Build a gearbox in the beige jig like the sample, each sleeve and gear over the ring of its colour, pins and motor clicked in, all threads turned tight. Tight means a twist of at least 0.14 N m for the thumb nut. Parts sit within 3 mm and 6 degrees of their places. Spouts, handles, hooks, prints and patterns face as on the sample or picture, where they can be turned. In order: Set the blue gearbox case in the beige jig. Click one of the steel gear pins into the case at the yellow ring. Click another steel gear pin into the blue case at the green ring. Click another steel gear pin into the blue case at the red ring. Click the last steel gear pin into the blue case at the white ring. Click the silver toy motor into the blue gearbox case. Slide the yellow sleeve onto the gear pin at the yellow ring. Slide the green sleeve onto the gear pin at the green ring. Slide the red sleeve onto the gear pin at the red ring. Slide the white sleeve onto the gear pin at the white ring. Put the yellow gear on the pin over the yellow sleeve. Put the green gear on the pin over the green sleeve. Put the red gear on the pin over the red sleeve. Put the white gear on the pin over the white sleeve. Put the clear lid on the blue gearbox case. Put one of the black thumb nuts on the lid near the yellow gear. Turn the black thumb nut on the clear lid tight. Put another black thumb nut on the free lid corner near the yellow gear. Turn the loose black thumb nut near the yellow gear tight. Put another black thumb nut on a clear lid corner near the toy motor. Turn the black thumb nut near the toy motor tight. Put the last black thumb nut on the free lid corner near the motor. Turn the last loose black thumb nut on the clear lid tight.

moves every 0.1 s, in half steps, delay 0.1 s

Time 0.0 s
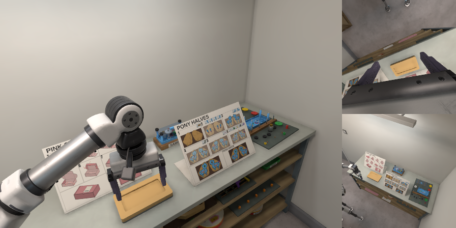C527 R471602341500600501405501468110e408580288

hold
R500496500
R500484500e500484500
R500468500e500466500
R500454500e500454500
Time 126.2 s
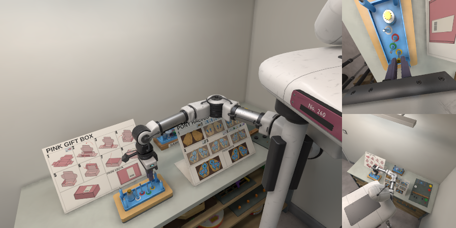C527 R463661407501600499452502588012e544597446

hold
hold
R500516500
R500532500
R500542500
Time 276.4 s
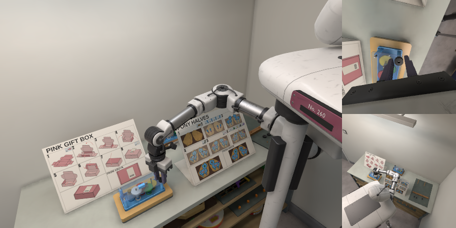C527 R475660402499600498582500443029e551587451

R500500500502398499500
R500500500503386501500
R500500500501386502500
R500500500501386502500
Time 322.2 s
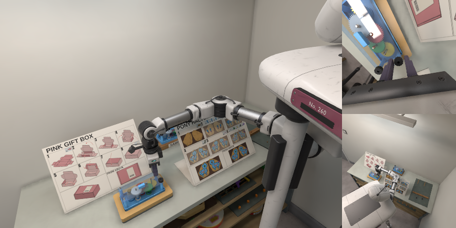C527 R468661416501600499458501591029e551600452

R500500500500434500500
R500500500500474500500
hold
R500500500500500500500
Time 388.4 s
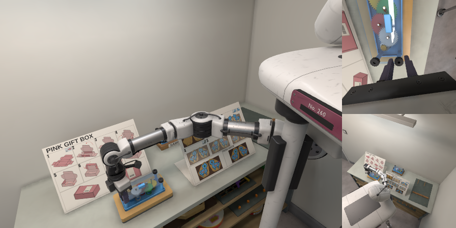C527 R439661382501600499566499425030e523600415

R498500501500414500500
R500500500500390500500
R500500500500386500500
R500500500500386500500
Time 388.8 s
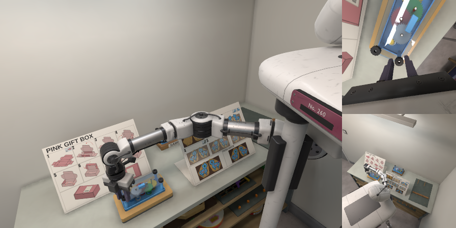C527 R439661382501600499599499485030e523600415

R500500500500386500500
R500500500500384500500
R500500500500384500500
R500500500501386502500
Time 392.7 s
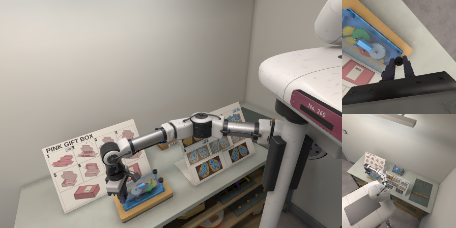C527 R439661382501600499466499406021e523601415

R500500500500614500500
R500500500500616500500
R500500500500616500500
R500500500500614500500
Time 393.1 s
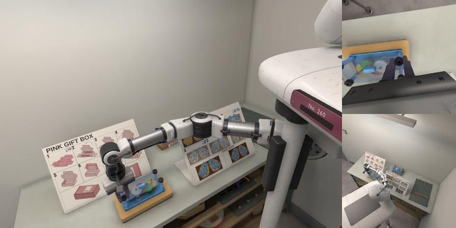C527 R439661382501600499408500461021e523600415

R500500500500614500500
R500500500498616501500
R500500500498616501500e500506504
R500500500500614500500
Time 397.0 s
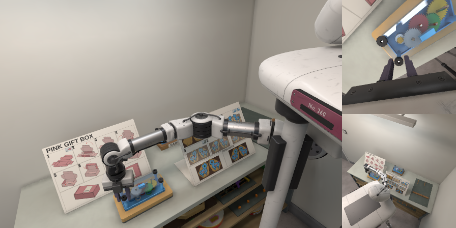C527 R439661382500600499596500530029e523601416

R500500500502390499500
R500500500502392499500
R500500500500392500500
R500500500500390500500
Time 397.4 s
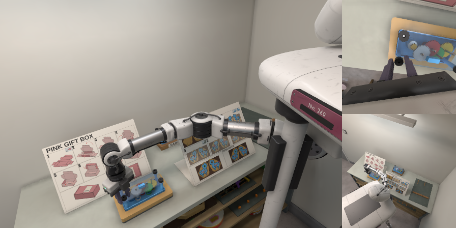C527 R439661382501600499547500588029e523600415

R500502500500390500500
R500500500500390500500
R500500500500390500500
R500500500500398500500
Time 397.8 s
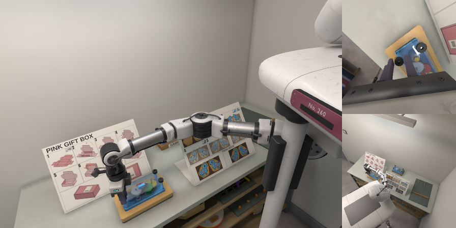C527 R439661382501600499470501596029e523600415

R500500500500434500500
R500500500500474500500
hold
hold
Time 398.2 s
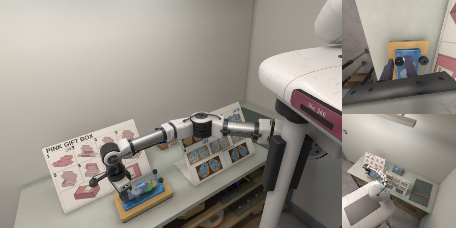C527 R439661382501600499436501577029e523600415

R500500500500500500471
hold
hold
hold
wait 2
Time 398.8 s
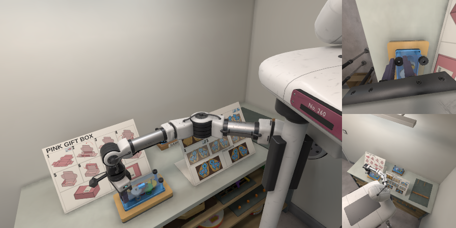C527 R439661382501600499436501577022e523600415

R500500500500508500500
R500500500500542500500
R500500500500578500500
R500500500500598500500
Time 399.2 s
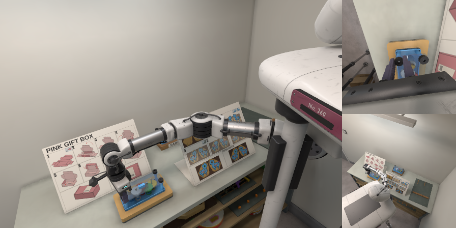C527 R439661382501600499452501588021e523600415

R500500500500600500500
R500500500500602500500
R500500500500602500500e498506501
R500500500500602500500
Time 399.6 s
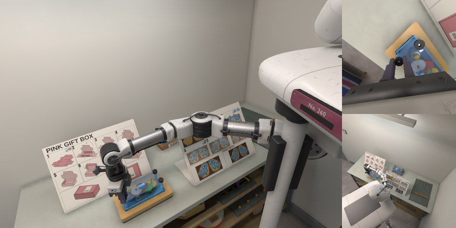C527 R439661382501600499522501598021e523601415

R500502500500602500500
R500502500498602501500
R500502500498602501500
R500502500500602500500
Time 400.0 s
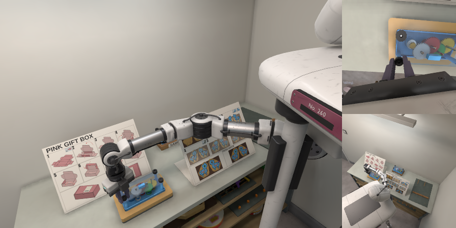C527 R439662382501600499582500558021e523601415

R500502500500602500500
R500502500500602500500
R501502502500598500500
R501502502500576500500
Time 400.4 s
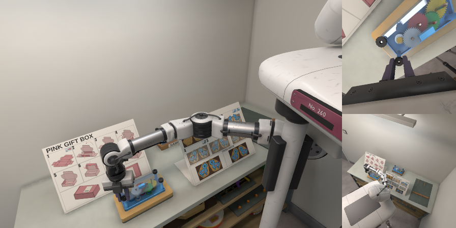C527 R439662382501600499599499490022e523601415

R501502502500550500500
R501500502500530500500
R500500500500518500500
hold
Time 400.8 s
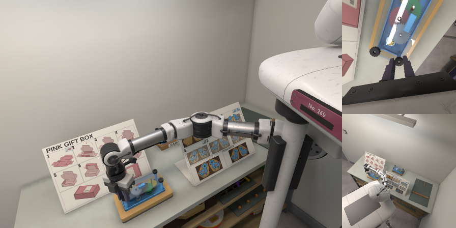C527 R439662382501600499591499458022e523600415

hold
R500500500500500500510
hold
hold
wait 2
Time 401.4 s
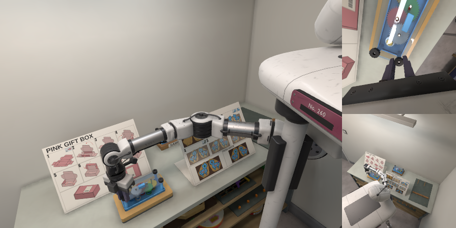C527 R439662382501600499590499457024e523600415

hold
R500498500
R500484500
R500466500500500500538
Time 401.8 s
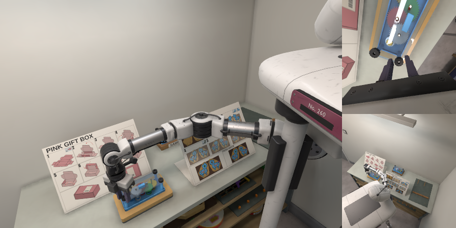C527 R439661382501600499590499457032e523600415

R500448500
R500436500
R500424500
R500418500
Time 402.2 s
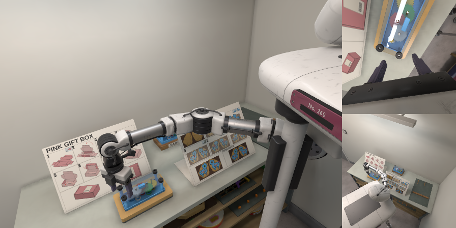C527 R439648382501600499590499457070e523594415

R500432500
R500454500
R500476500500502500500
hold
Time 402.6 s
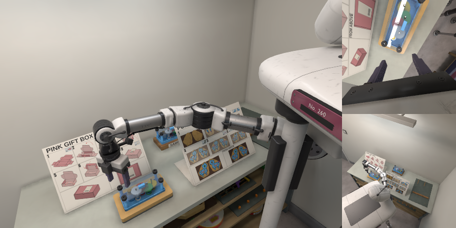C527 R439637382500600499590499456070e523588413

hold
hold
hold
hold
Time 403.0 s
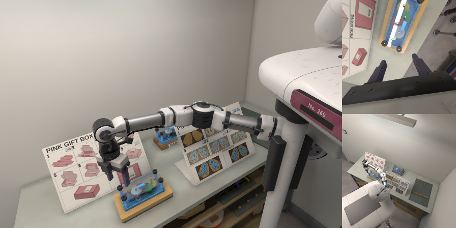C527 R439637382500600499590499456070e523588413

hold
hold
hold
hold
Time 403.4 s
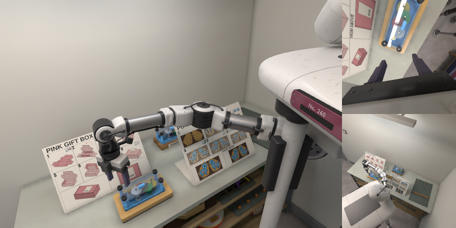C527 R439637382500600499590499456070e523588413

done
